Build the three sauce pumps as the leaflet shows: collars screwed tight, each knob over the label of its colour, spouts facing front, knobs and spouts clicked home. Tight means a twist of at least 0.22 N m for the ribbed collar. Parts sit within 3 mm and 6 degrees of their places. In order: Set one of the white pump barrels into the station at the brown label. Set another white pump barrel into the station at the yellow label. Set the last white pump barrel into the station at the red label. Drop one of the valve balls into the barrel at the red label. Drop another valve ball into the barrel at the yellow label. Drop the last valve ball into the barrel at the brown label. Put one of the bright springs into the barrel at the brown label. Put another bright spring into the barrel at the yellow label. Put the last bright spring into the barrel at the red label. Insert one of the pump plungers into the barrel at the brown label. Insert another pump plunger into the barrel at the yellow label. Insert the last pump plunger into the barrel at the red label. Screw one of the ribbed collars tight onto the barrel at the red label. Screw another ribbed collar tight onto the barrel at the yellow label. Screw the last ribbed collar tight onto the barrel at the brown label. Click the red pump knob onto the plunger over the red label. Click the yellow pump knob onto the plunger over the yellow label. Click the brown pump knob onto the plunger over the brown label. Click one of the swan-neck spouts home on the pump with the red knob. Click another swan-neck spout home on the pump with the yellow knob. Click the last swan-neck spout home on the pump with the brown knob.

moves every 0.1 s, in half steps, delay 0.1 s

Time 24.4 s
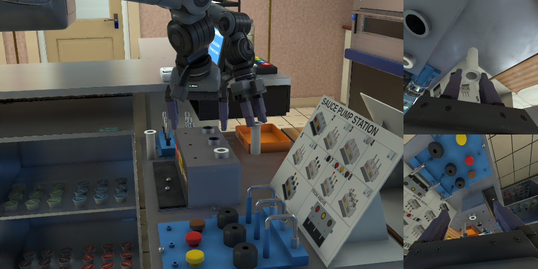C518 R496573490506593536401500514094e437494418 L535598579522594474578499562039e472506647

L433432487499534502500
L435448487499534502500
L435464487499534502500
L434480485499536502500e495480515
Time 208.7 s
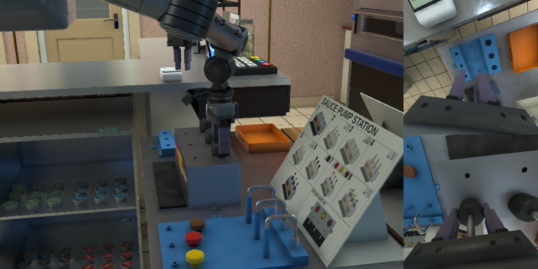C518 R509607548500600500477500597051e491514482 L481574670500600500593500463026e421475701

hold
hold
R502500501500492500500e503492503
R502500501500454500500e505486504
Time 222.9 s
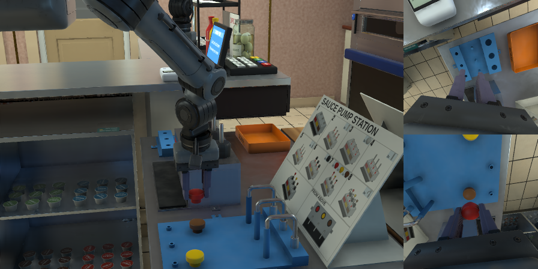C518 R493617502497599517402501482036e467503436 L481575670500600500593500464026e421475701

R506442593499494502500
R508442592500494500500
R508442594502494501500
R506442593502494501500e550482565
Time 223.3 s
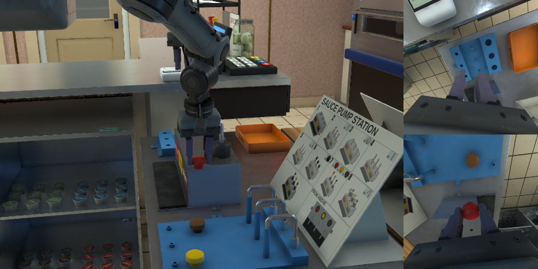C518 R494604523497599517403500477036e477502447 L481575670500600500593500463026e421475701

R508444594500494500500
R507446596500494500500
R507452598500494500500
R508456600499494502500
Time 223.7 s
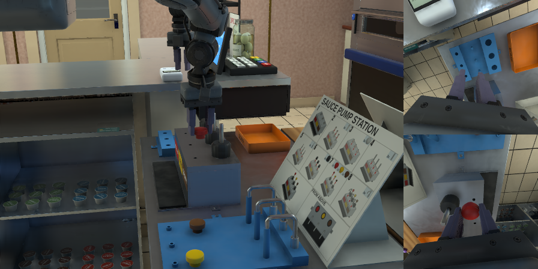C518 R496592544496598517404500473036e488498462 L481575670500600500593500463026e421475701

R509462603500494500500e536480598
R509468605500494500500
R508476607500494500500
R508482609500494500500
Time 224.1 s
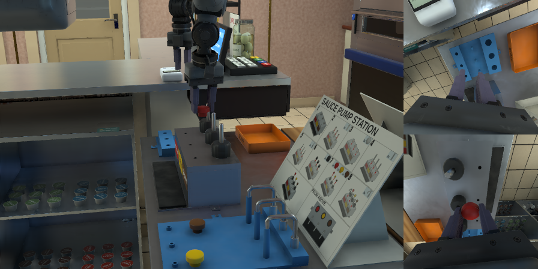C518 R497584566494599516405499468036e496494483 L481575670500600500593500463026e421475701

R510488609501492498500
R508494607501492498500
R508498607502494501500e492494606
R508500600502494501500
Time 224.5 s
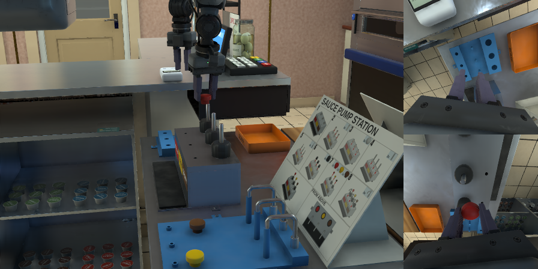C518 R499582590493599516407500463036e497494506 L481575670500600500593500463026e421475701

R507500577501496498500
R503500553501498498500
R501500525
hold
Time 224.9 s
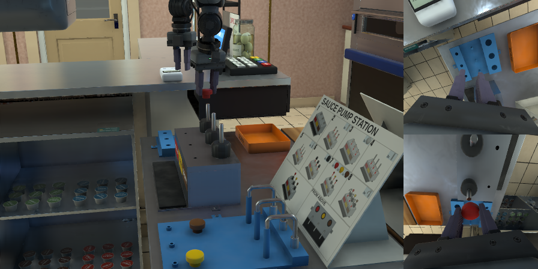C518 R500582606493599516408500461036e494493524 L481575670500600500593500463026e421475701

hold
hold
hold
R504510493
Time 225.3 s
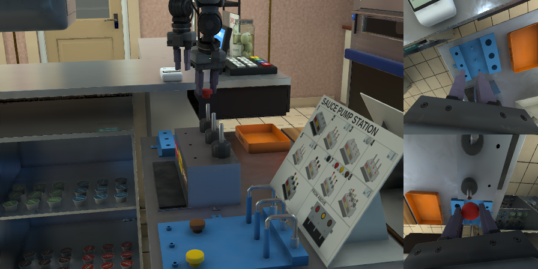C518 R500582606493599516408500461036e493493525 L481575670500600500593500463026e421475701

R506518487
R506520487
R505516491501500502500
R501516496
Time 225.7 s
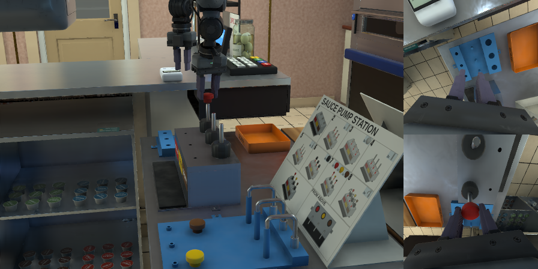C518 R501585604493598516408500461036e494495524 L481575670500600500593500463026e421475701

R501516498
R498518499
R500520500
R500522500
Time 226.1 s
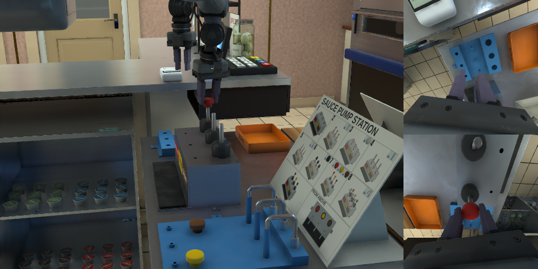C518 R501589603492598516408499461036e494497523 L481575670500600500593500463026e421475701

R500526500
R498526499501500498500
hold
hold
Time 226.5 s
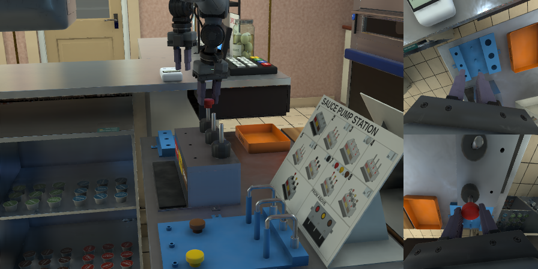C518 R502589603492598517408499461036e493498524 L481575670500600500593500463026e421475701

R498518499
R498510499
R500502500
R500496500
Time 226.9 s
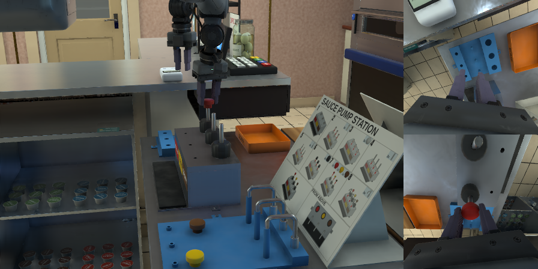C518 R501589603492598517408500461036e494498523 L481575670500600500593500463026e421475701

R500494500
hold
hold
R502498501
R502500501500500500516
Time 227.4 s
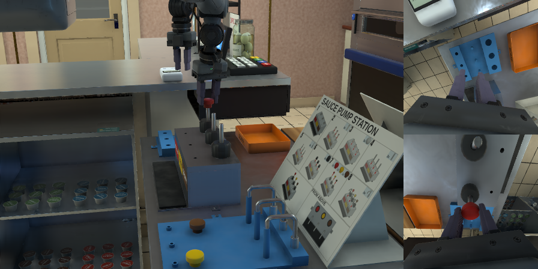C518 R501589603493598517408500461036e494498523 L481574670500600500593500463026e421475701

hold
R500500500
hold
hold
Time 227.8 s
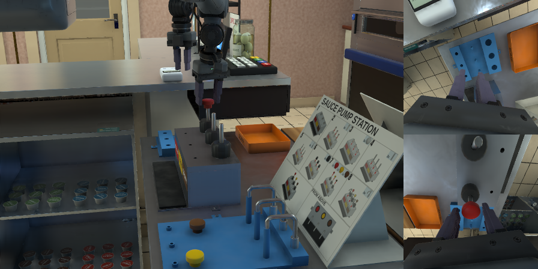C518 R501589603493598517408500461052e494498523 L481574670500600500593500463026e421475701

hold
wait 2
R499484496
R499466489498498499500
R498460470498494499500
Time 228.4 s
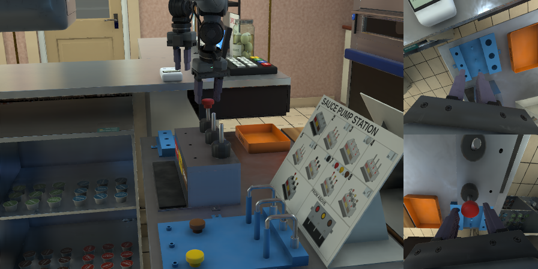C518 R501586603493598517408500460052e494497522 L481575670500600500593500463026e421475701

R497468447498488499500
R496484422498482499500e515476434
R493500404496478499500
R491506395496478499500
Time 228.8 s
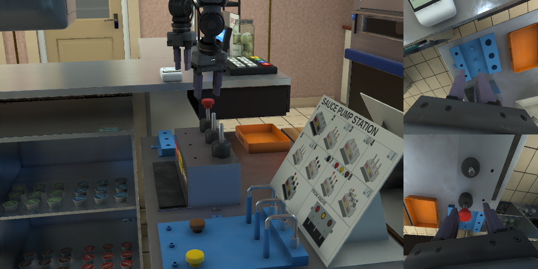C518 R501581589492599514413500451052e496492512 L481574670500600500593500463026e421475701

R492508393496478499500
R492506393496476499500
R492506393496476499500
R492508391496478499500e489484416
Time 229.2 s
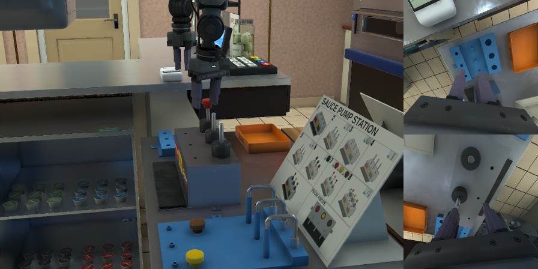C518 R499582566492599510423500436052e497490492 L481575670500600500593500463026e421475701

R494510394497478497500
R493514396497478497500
R493522396496478499500
R494532398497478497500
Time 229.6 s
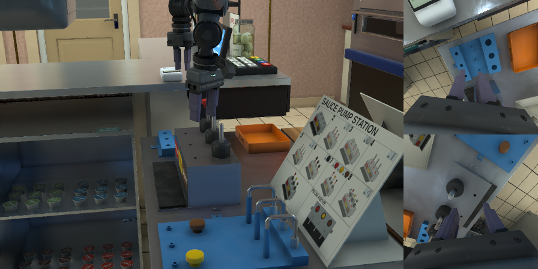C518 R497585542492599507435500424052e493488473 L481575670500600500593500463026e421475701

R493542402497478497500
R492552406499480498500
R493556410499480498500e465516442
R494556408497480497500e466508446
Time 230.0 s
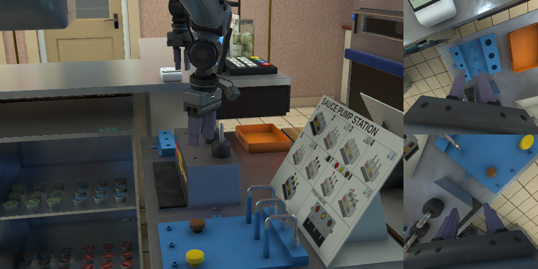C518 R496595521493600504448500415052e486491457 L481574670500600500593500463026e421475701

R495556411497480497500
R495556411499480498500
R495556411499482496500
R496556409499482496500
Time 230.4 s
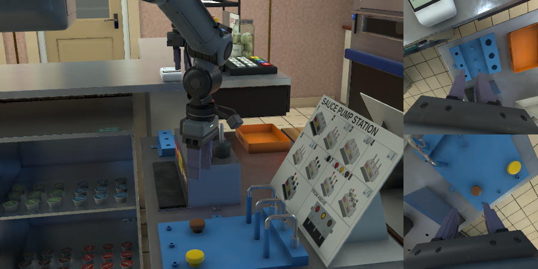C518 R495607501495600502462500408052e478494446 L481574670500600500593500463026e421476701

R494556408499480498500e451524454
R496558409499480496500e451528461
R493558410499480496500e449528462
R494554413499482496500e458520471
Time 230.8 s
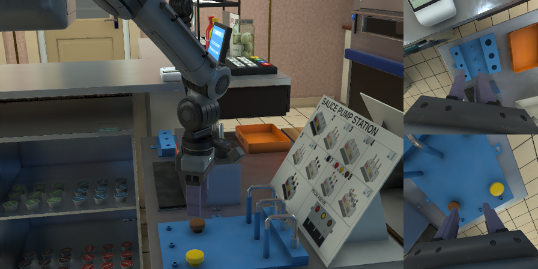C518 R493620481497600500476500403052e468499436 L481574670500600500593500463026e421475701

R495550419499482496500
R497538439499486496500
R498526458501490498500
R500514479
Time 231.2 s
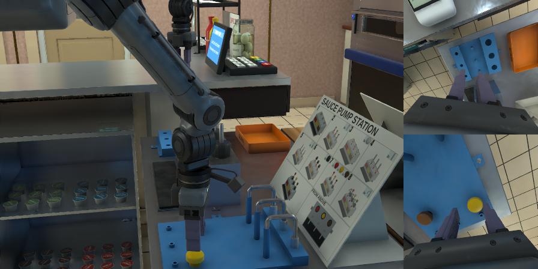C518 R492630466500600500487500401052e461502431 L481575670500600500593500463026e421475701

hold
hold
hold
R496514501
R494526500
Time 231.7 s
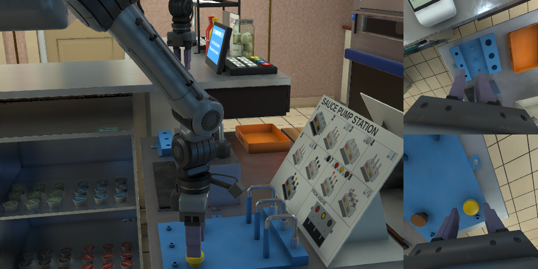C518 R492631464500600500489500401052e460502431 L481575670500600500593500463026e421475701

R496530501e502522507
R499526502e500522506
R500514500e501514504
hold
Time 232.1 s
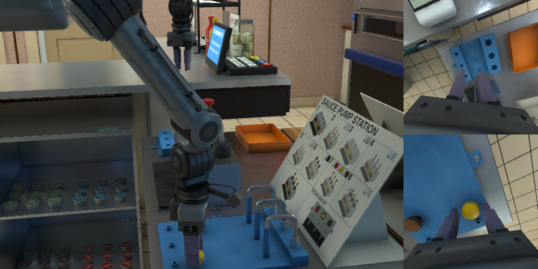C518 R491637464500600500489500401052e461507432 L481575670500600500593500463026e421475701

hold
R500500500498500499478
hold
hold
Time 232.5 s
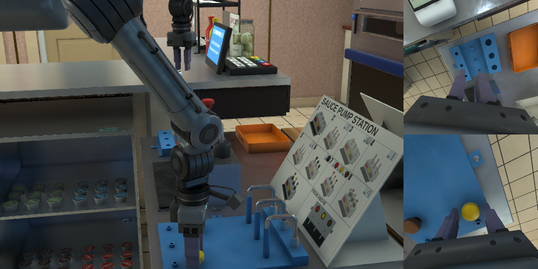C518 R492637464500600500489500401052e461507433 L481575670500600500593500463026e421475701

hold
hold
hold
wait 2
R501482504500500500490
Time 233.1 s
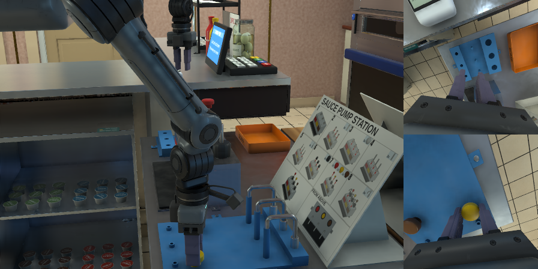C518 R492637464500600499489499401036e461507433 L481575670500600500593500463026e421475701

R502464515
R505452541500498500500
R507450569500496500500
R509450588500494500500
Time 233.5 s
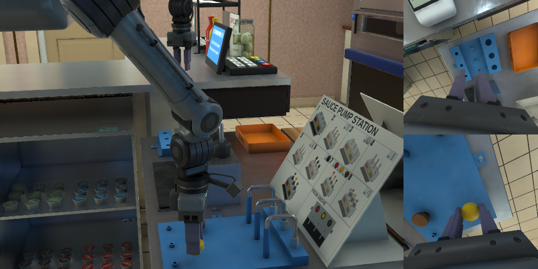C518 R492631468500600499489499401036e460504432 L481575670500600500593500463026e421475701

R510450593499492502500
R510448595499494502500
R509450597502494501500e550492544
R509452597500494500500
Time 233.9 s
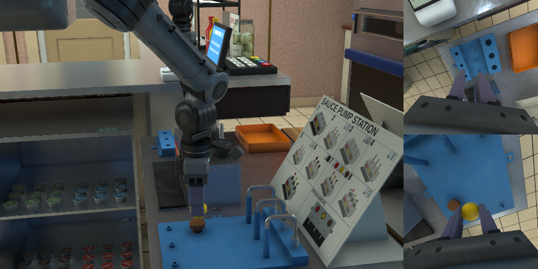C518 R494619488500600499494499400036e468503437 L481575670500600500593500463026e421475701

R510452595499494502500
R510450595500494500500
R508450594500492500500
R508452594500492500500
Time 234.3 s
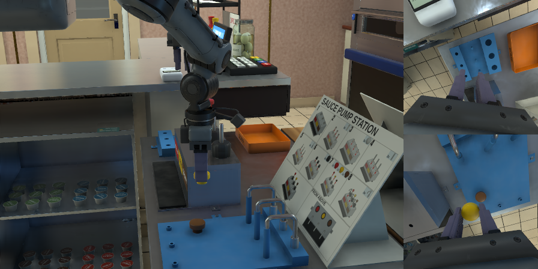C518 R496608510500600500499500400036e479502449 L481575670500600500593500463026e421475701

R511452597500494500500e548486577
R510454599499494502500e547482583
R510458599500494500500e540482583
R509462598500492500500e537472592
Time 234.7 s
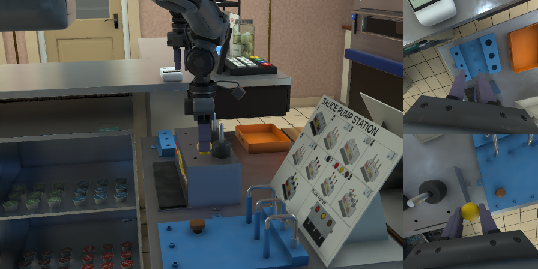C518 R498598531500600499504499400036e489499465 L481575670500600500593500463026e421475701

R508464600500492500500e533464599
R512464601500494500500e525468599
R510464601502494501500e519460599
R509466598502494501500e512462595
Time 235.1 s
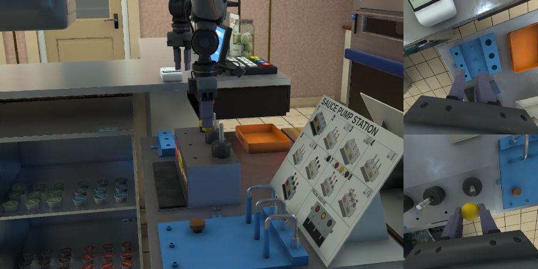C518 R500590553500600499509499400036e496492486 L481574670500600500593500463026e421475701

R509468590500494500500e505464589
R508476571500494500500e499462573
R507484548
R501492523
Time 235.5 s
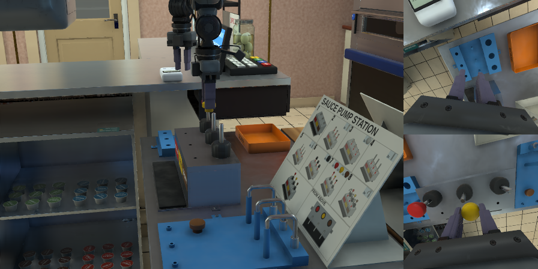C518 R502583572500600499514500401036e497484506 L481574670500600500593500463026e422475701

R498498506
hold
hold
R508508500
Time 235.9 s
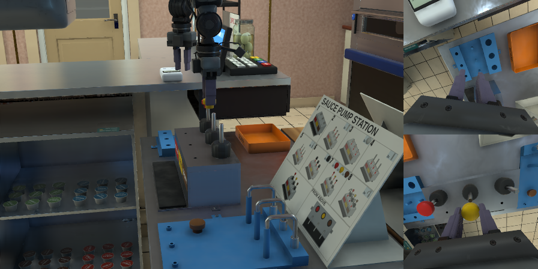C518 R502582575500600500514500401036e497483509 L481575670500600500593500463026e422475701

R515516500
R513518500
R508516500
R504516501
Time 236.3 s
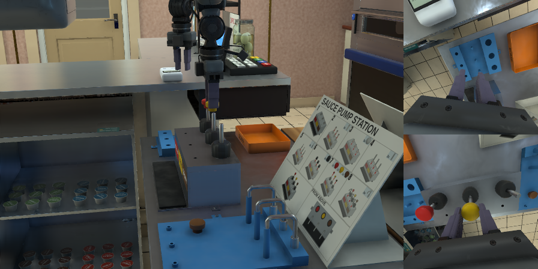C518 R504585575500600500514500401036e497484509 L481575670500600500593500463026e422475701

R502516501
R500518500
R500520500
R500520500
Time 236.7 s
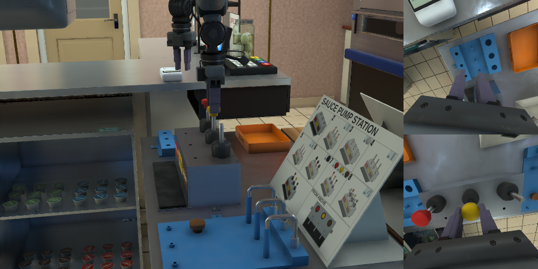C518 R505588575500600500514500401036e497487510 L481575670500600500593500463026e422475701

R498524499
R496524499
hold
hold
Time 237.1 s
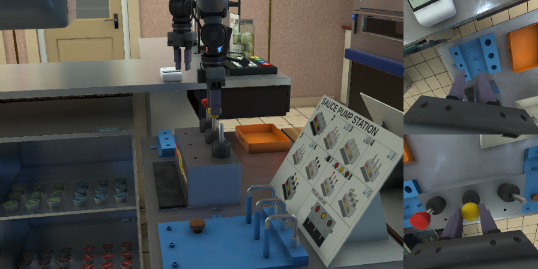C518 R506589575500600500514499401036e497487511 L481575670500600500593500463026e422475701

R494516498
R494508498
R496500499
R496494499
R498492499
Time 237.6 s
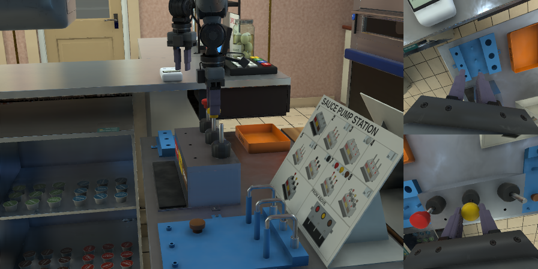C518 R505589575500600500514500401036e497487510 L481575670500600500593500463026e422475701

hold
hold
R500496500
R500500500500500500516
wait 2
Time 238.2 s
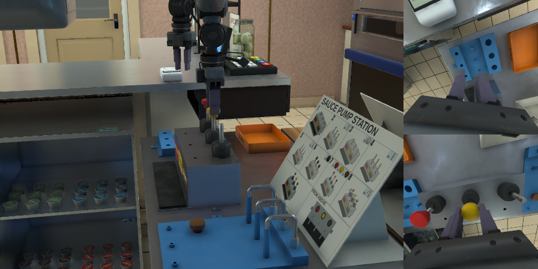C518 R505589575500600500514500401036e497487510 L481574670500600500593500463026e422475701

hold
hold
hold
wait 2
R501482498
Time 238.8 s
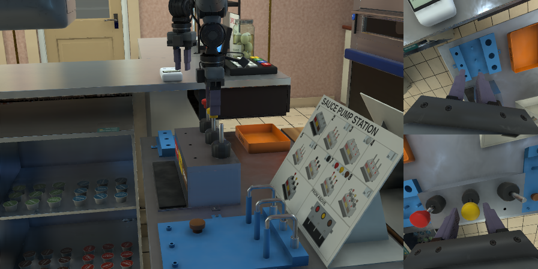C518 R505589575500600500514500401052e497487510 L481575670500600500593500463026e422475701

R499464489
R495460459
R488472428
R485494408e498482414
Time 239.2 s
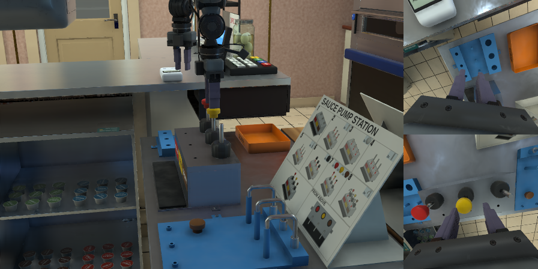C518 R504582569500600500514500401052e497483505 L481574670500600500593500463026e422475701

R483516401
R485536402
R486548406
R485556410
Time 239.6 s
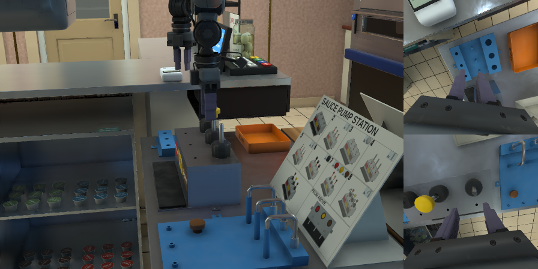C518 R501587548500600500514500401052e496483485 L481574670500600500593500463026e421475701

R484558412
R484558412
R486558413e474520434
R487562415
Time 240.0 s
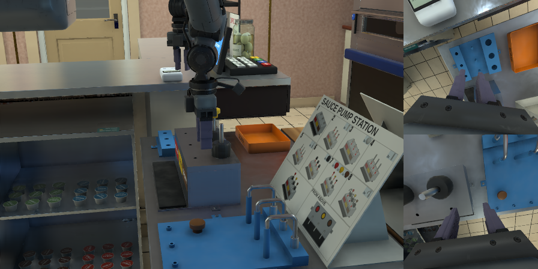C518 R498599528500600500514500401052e492489469 L481575670500600500593500463026e421475701

R488566419e466542440
R487574423e461552441
R488578428
R490578435e465548463
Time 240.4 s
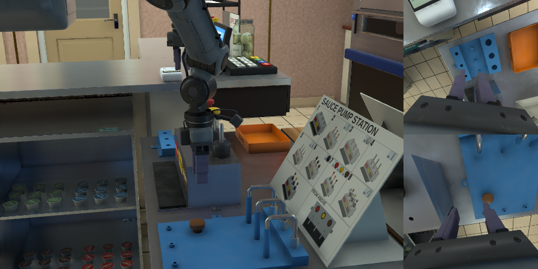C518 R495615511500600500514500401052e485497456 L481575670500600500593500463026e421475701

R492574441e466546467
R493560454e475534478
R494540469
R498518487
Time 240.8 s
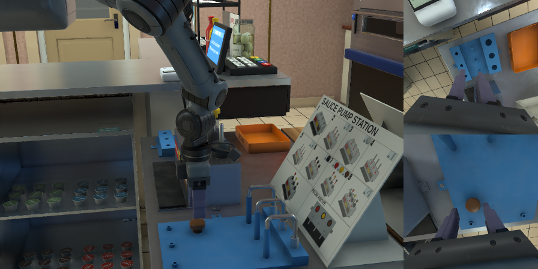C518 R493629499500600500514500401052e478506449 L481575670500600500593500463026e421475701

hold
R500500500
hold
R500504500
R499516502500498500500
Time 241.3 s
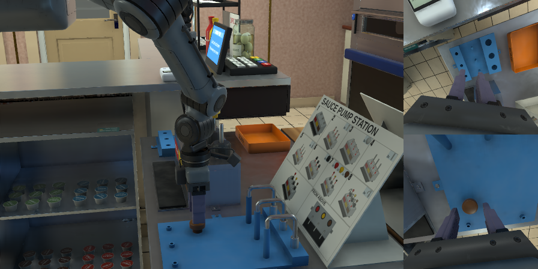C518 R493631498500600500514500401052e477508448 L481575670500600500593500463026e421475701

R499528504
R499530502
R500526500
R500514500
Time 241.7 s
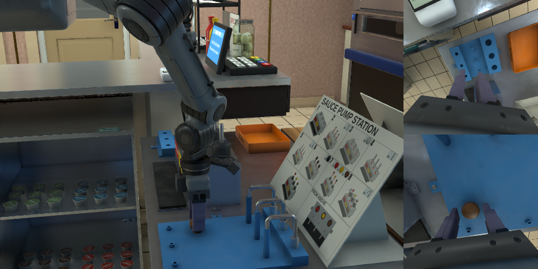C518 R493636499500600500515500401052e478511451 L481575670500600500593500463026e421475701

R500504500
hold
R500500500500500500478
hold
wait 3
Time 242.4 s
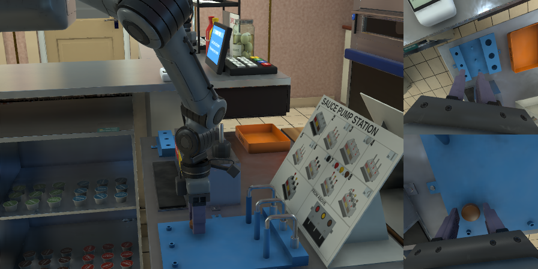C518 R493638499500600500515500401052e478512451 L481575670500600500593500463026e421475701

hold
hold
hold
hold
R500500500500500500490
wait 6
R501482502
R502462509
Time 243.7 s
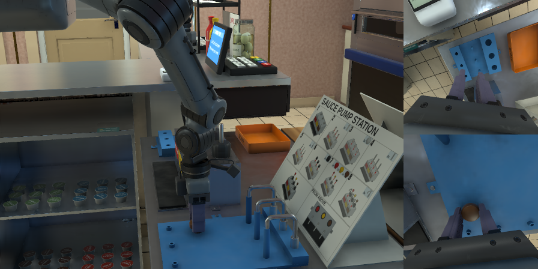C518 R493638499500600500515500401036e478512451 L481575670500600500593500463026e421475701

R509440526
R514428546
R518420559
R518418566e532460532
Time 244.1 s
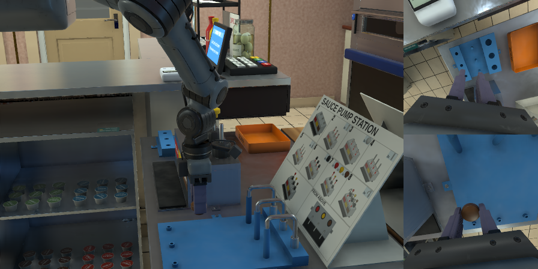C518 R494626504500600500515500401036e479506450 L481575670500600500593500463026e421475701

R516418565
R518418566
R517418563
R519418564
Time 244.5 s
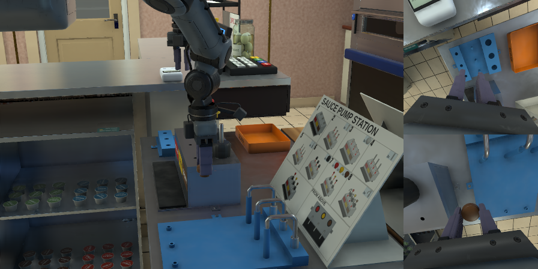C518 R498607518500600500515500401036e486498458 L481575670500600500593500463026e421475701

R520420568
R519424570
R522436575
R521450577e525468570
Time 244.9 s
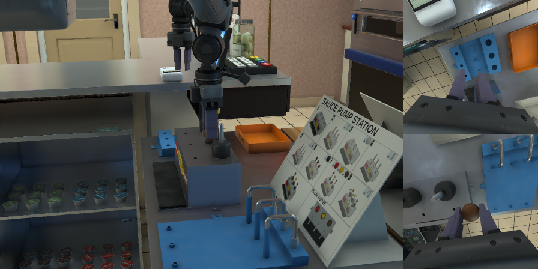C518 R502590533500600500515500401036e491490467 L481575670500600500593500463026e421475701

R516470565e521466564
R514484546e512468551
R506494523
R502498507
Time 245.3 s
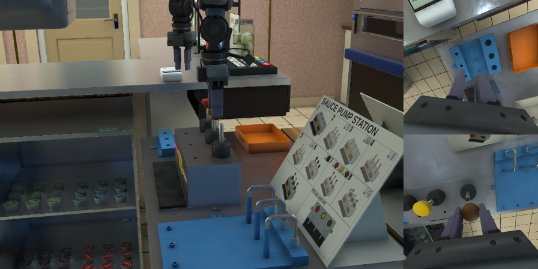C518 R506582547500600500515500401036e495484481 L481575670500600500593500463026e422475701

hold
hold
R508508500
R516516501
